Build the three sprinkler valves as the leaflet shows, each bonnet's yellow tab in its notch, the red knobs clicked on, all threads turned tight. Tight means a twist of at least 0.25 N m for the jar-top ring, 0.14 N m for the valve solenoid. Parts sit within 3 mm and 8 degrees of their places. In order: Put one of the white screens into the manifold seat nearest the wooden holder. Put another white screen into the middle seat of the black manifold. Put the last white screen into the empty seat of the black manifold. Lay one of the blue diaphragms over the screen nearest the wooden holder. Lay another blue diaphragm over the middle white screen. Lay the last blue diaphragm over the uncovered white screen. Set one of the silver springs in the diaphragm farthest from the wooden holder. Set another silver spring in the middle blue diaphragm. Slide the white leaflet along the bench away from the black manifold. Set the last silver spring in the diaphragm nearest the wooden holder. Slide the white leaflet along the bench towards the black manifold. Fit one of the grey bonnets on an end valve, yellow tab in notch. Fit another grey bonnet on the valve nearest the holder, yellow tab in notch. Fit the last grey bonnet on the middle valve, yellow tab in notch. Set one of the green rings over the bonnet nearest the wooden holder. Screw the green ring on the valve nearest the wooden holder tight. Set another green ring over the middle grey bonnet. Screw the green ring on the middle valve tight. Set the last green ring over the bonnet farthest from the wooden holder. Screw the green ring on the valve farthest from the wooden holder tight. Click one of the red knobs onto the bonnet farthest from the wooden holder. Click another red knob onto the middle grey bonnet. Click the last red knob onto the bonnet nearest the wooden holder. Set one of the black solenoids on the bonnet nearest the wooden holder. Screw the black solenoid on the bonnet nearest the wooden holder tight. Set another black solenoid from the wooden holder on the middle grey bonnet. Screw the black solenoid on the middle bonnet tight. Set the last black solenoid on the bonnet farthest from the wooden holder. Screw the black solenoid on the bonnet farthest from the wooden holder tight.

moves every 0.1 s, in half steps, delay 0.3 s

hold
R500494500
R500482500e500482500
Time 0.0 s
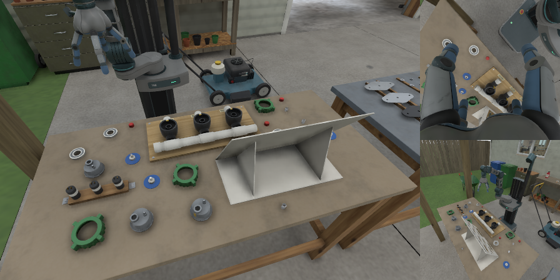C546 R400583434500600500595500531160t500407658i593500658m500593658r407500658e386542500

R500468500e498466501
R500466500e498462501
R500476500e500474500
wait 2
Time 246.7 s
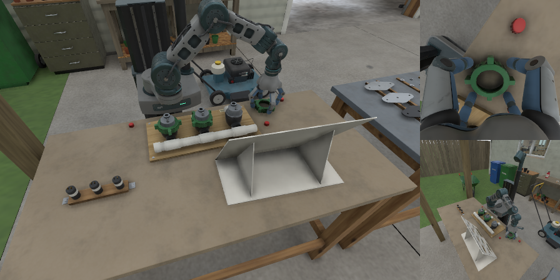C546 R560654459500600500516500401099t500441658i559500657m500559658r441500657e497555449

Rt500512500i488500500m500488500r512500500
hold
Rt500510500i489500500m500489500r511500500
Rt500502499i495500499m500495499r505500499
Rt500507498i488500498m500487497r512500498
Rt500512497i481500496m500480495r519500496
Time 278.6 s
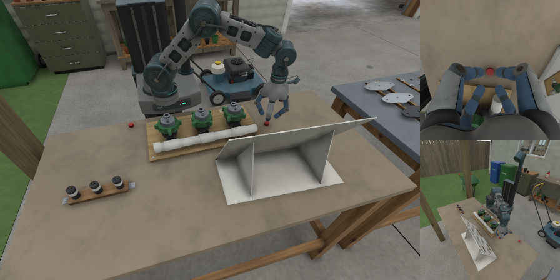C546 R557644427500600500463500407040t500471658i529500657m500529657r471500657e491553435

R499536498t500506498i491500497m500491497r509500497
R498546501t500502499i497500499m500497499r503500499e509520496
R500544500t500505498i492500497m500492497r508500497
R500532500t500500501i500500501m500500501r500500501
R500520500t500504499i494500498m500494498r506500498
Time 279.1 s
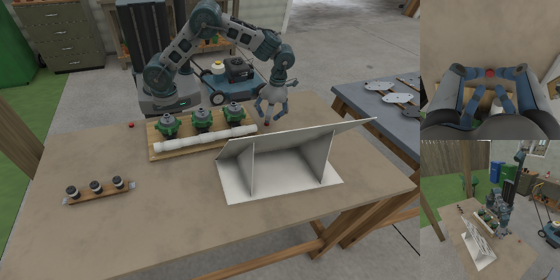C546 R557648427500600501464500407035t500473657i527500657m500527657r474500656e492554435

Rt500496501i505500502m500505502r495500502
Rt500497501r495500502
R500500500m500505502
hold
Rt500505501i496500501m500496501r505500501
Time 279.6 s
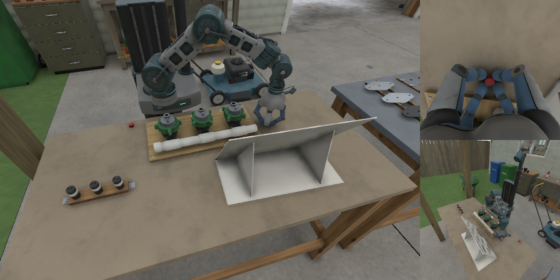C546 R557656427500600500464500407026t500476656i521500655m500521655r479500655e494557434

Rt500511500i489500500m500489500r511500500
Rt500512500i489500500m500489500r512500500
Rt500504498i495500498m500495498r505500498
Rt500509495i486500492m500485492r515500492
Rt500516490i475500485m500475484r525500484
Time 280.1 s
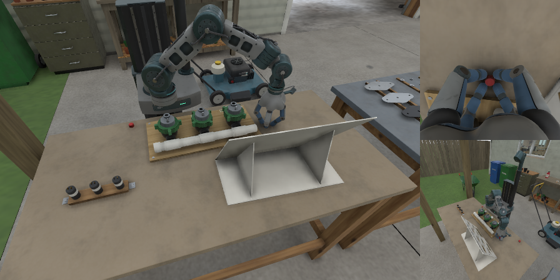C546 R557656427500600500464500407020t500480658i520500657m500520658r480500658e494557434

Rt500518490i473500483m500473483r528500482
Rr527500483
hold
Rt500516491
hold
R498498501
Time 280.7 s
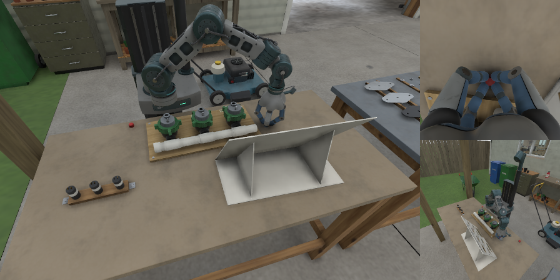C546 R557656427500600500464500407014t500483656i517500656m500517656r484500656e494557434

R500486500
R497468499
R489446498500502500500
R479430497498506501500
R461420495498508501500
R442418493501506502500
R428420490501506502500
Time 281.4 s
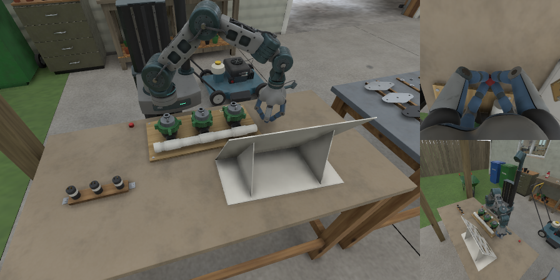C546 R556647427500600500462500407014t500484656i517500656m500517656r484500656e491554435

R423426489500506500500
R418434490500508500500
R416440489501508502500
R421452490502506503500
R430466492499506503500
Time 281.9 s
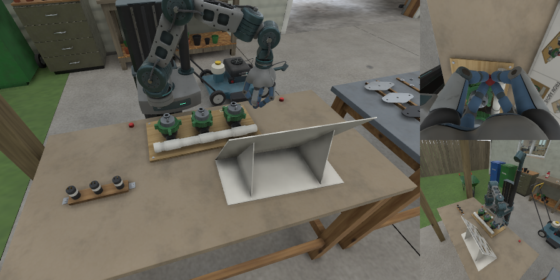C546 R539626425501600500457500410014t500484656i517500656m500517656r484500656e472543435

R451486495499506503500
R469500497501506502500
R486506497
hold
R500500500
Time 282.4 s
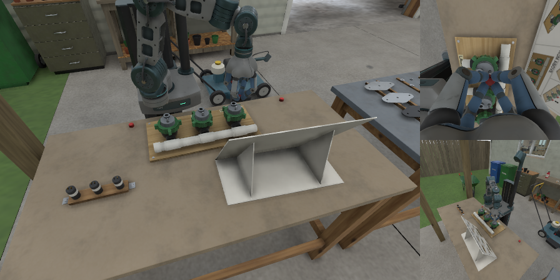C546 R521617423500600500451500413014t500484656i517500656m500517656r484500656e452537435

hold
R500502500
R500512500
R500524500
R500530500
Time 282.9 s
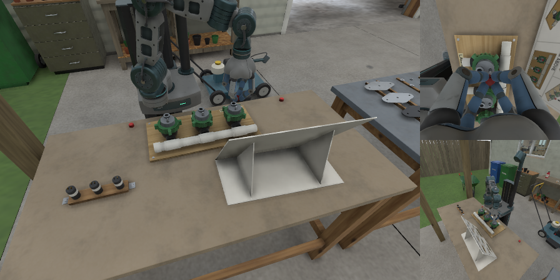C546 R520618422500600500451500413014t500484656i517500656m500517656r484500656e451537435

R500530500
R500524500
R500518500
R500512500
R500510500
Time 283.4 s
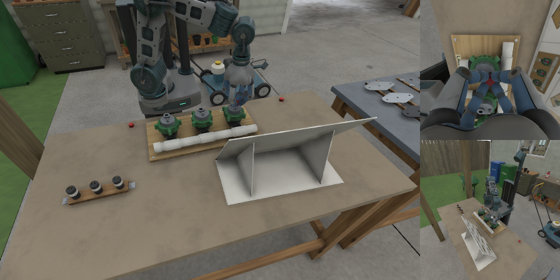C546 R520624422500600500451500413014t500484656i517500656m500517656r484500656e452538435

R500510500
R500514500
R500512500
R500512500
R500514500
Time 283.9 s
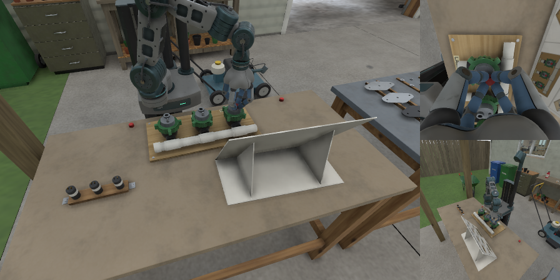C546 R520628422500600500451500413014t500484656i517500656m500517656r483500656e454538435

R500514500
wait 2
R501508502
R501502502
R501500502
R501498502
hold
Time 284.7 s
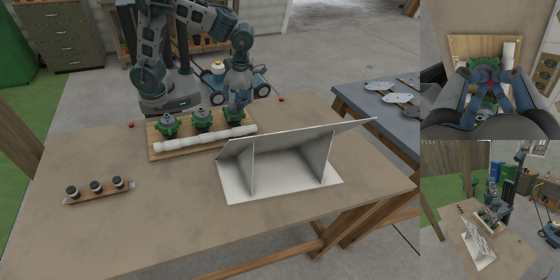C546 R520628422500600500450500413014t500484656i517500656m500517656r484500656e454538434

hold
R501496502t500508496i487500493m500486492r514500492
Rt500499500i501500500m500499500r501500500
R501494502t500498500i502500500m500502500r498500500
R501492502t500496500i504500500m500504500r496500500
R501484502t500491500i509500500m500509499r490500499
R504474502t500491501i509500501m500510500r490500500
R521468517500496500500t500493501i507500501m500507501
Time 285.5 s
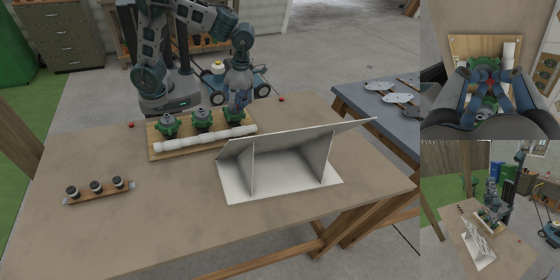C546 R520628422500600500451500413018t500482656i519500657m500519657r482500657e454538435

R545468535500494500500
R565482550500492500500
R576498560500492500500i501500500
R581512564500492500500t500499500e579522517
R584520564500492500500e580528519
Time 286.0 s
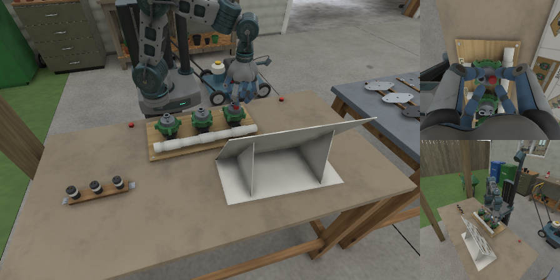C546 R525621426500600500453500412038t500472657i528500657m500529657r471500657e456538436

R581524564500492500500
R581526564499492498500
R580530562499492498500
R579532560499492498500
R579534560501492497500
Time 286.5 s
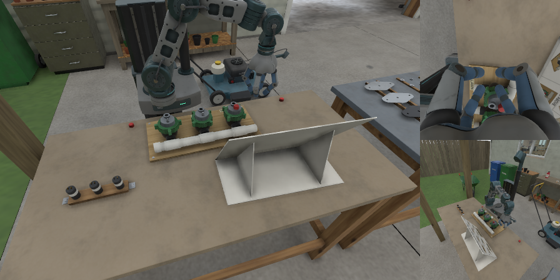C546 R547624443499600500459500409040t500471657i529500657m500529658r471500657e477544441

R577536561502492499500
R576538560500492500500
R575540558499492498500
R566540552501492497500
R554536541501492497500
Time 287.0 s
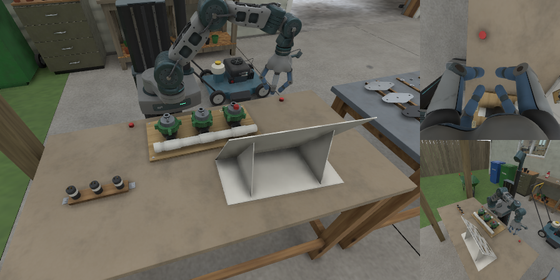C546 R568633460499600500466500406040t500471657i529500657m500529658r471500657e499553451

R536530524501492497500
R520522516501494497500
R508512504
hold
hold
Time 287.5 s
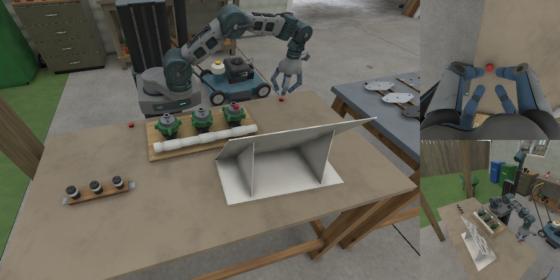C546 R584643472499600500474500404040t500471657i529500657m500529658r471500657e515564460

R498498501
hold
hold
R500518500t500501500i497500499m500497499r502500499
R500536500t500507497i488500495m500487495r512500495
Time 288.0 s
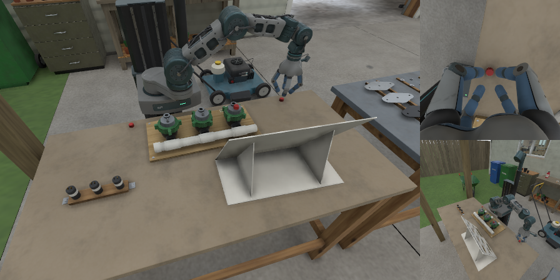C546 R585644473500600500475500403040t500471657i529500657m500529658r471500657e515565461

R500546500t500502499i496500499m500496498r503500499
R497544499t500508497i488500495m500487495r512500495
R497532499t500499501i501500501m500501501r498500501
R498520501t500505498i492500497m500491497r508500497
R500508500t500497502i504500503m500504503r496500503
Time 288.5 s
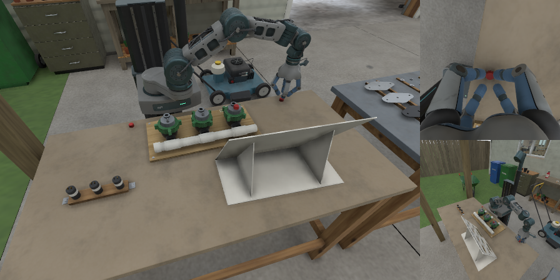C546 R585650473500600500475500403028t500475655i522500655m500522655r477500654e517567461

R500502500t500503499i495500499m500496499r505500499
Rt500496503i509500504m500510504r492500504
hold
Rt500501502i506500503m500500503r493500503
Rt500511500i502500501m500490501r498500501
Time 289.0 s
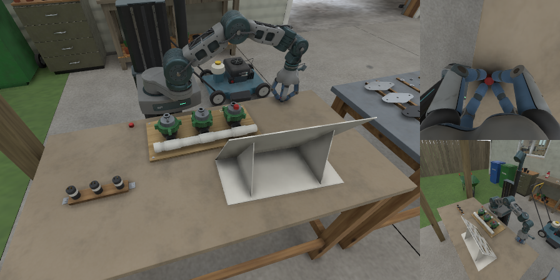C546 R585655473500600500475500403023t500477655i519500655m500518655r480500654e517568461

Rt500512500m500488500
Rt500502499i494500499m500496498r506500499
Rt500507495i482500493m500487491r518500493
Rt500514490i473500486m500476484r527500487
Rt500517489i474500484m500474482r526500485
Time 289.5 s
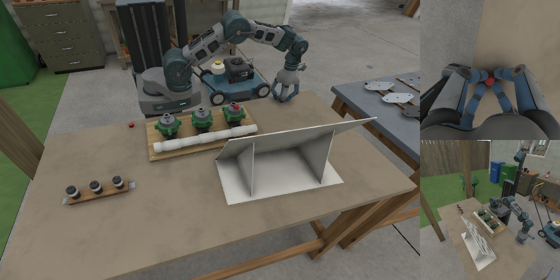C546 R585655473500600500475500403017t500482658i525500658m500518659r474500657e517568461

Ri478500486m500475484r523500486
Rt500516491i478500487
hold
hold
R500486500e496500498
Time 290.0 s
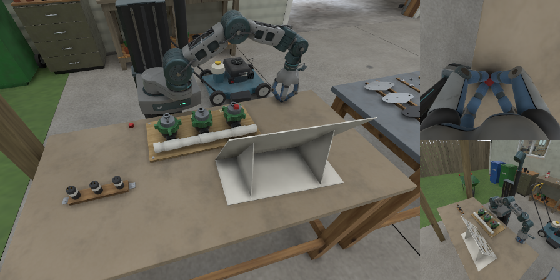C546 R585656473500600500475500403014t500482655i516500655m500516656r483500655e517568461

R495470496e488492493
R474458483500502500500
R451454470500504500500
R432452459500506500500
R421454454500506500500
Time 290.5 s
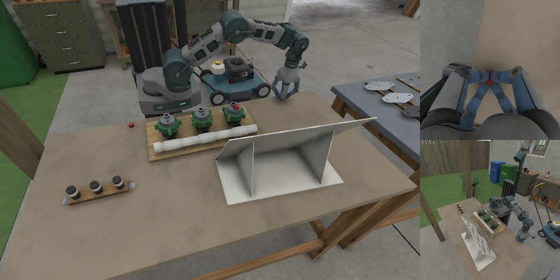C546 R584651472500600500474500403014t500482655i516500655m500516656r483500655e516568460

R416454450499506503500
R415456449499506503500
R415458449501506502500
R414460447501506502500
R414460447499506503500
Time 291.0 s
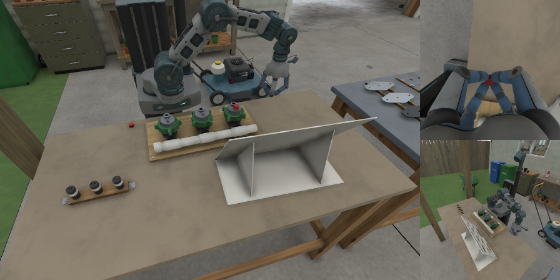C546 R565639461501600500469500405014t500482655i516500655m500516656r483500655e498554451

R414462447499506503500
R414462447499506503500
R412464448501506502500
R412466448501506502500
R414466447499506503500
